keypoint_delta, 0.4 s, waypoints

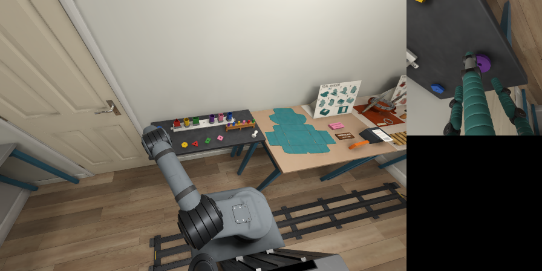R -306 831 556, -14 89 43, 26 45 -85, 68. Base. Head -9 52. Camera 884, 0 79 61, 100 0 0

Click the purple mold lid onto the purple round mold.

R498519511499501499499501499 B500500500
